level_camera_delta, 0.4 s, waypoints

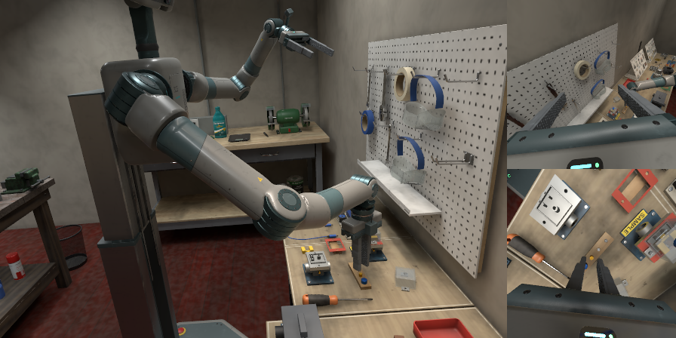R 284 642 897, 0 100 0, 84 0 55, 27. L 259 7 1355, 63 46 -63, -70 0 -71, 128. Base. Camera 700, -3 32 95, 100 9 0

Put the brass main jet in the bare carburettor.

R499530501500501500500 L500500500500500500500 B500500500
